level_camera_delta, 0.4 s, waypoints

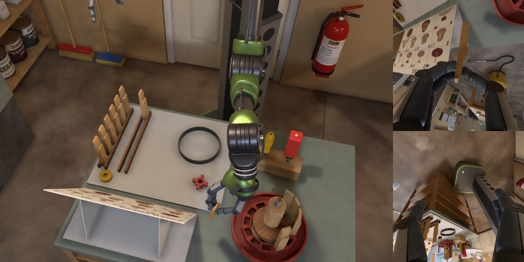R -394 1002 1429, 29 95 -11, 67 -12 73, 126, tips 0 -75 146, 12 74 147, -12 74 147. L 56 954 461, -49 86 -16, 73 30 -62, 6, tips 0 12 145, 12 -11 147, -12 -11 146. Base. Camera 1233, 0 80 60, 100 0 0

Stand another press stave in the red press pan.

R500500500i500500500 L646514417483508500494t500489496i500509497m500509497 B500500500
